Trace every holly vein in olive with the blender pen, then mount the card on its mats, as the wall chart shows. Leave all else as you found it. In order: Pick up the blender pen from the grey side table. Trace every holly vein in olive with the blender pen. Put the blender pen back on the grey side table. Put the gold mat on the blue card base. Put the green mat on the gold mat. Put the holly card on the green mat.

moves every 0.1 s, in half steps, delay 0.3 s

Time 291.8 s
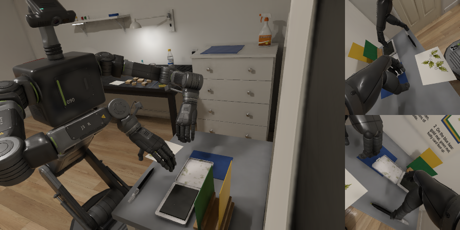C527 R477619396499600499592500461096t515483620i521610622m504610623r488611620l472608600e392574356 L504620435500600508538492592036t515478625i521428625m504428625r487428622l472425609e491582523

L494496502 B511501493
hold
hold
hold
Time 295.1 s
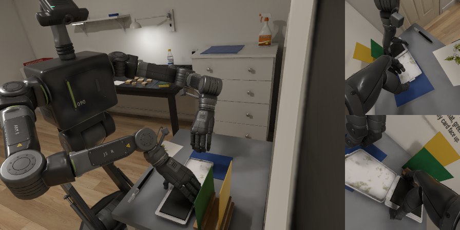C527 R496637379500600500590500456096t515483620i521610622m504610623r488611620l472608600e403582353 L515620419501600509544491589036t515478625i521428625m504428625r487428622l472425609e508581508

Rt500510504i500494503m500490502r500493501l500495503
Rt500506502i500495502m500495501r500495500l500499501
Rt500501500i499500500m500499500r500495500l500500501
Rt500507502i500498501m500499500r500499500l500497502
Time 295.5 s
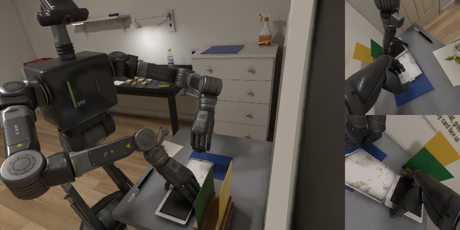C527 R496637379500600500590500456096t515487623i521605624m504605625r488606622l472603603e403583353 L515620419501600509544491589036t515478625i521428625m504428625r487428622l472425609e508581508

Rt500513503i500495501m500497500r500498500
Rt499517504i500493502m500496501r500498501
Rt499515504r500497501
Rt499518504i500490503m500492501l500497501
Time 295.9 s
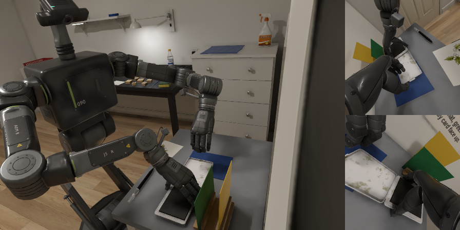C527 R496637379500600500590500456096t516488623i521605625m504603625r487603621l472601604e403583353 L515620419501600509544491589036t515478625i521428625m504428625r487428622l472425609e508581508

Rm500492500
hold
hold
R498494501
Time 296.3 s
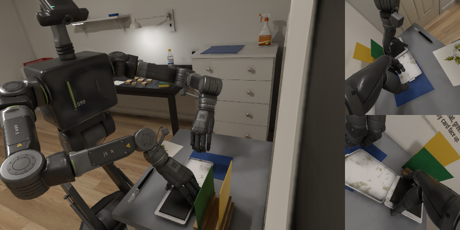C527 R496637379500600500590500456096t515489623i521604625m504603626r487603622l472597606e403582353 L515620419501600509544491589036t515478625i521428625m504428625r487428622l472425609e508581508

R498488501
R496480501
R488478501
R472484499
R454490495 L498500497
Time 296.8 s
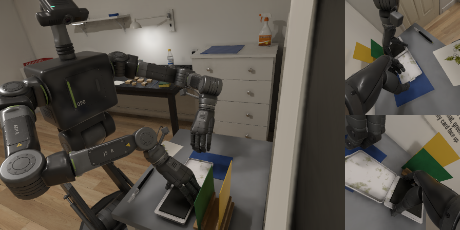C527 R496636379500600500590500456096t515489623i521603625m504602625r487603622l472596606e403582353 L515620419501600509544491589036t515478625i521428625m504428625r487428622l472425609e508581508

R446496491 L503510478
R446498491i500492502m500494500 L509524456
R447498490 L511536449500498500500
R450498490 L509544456
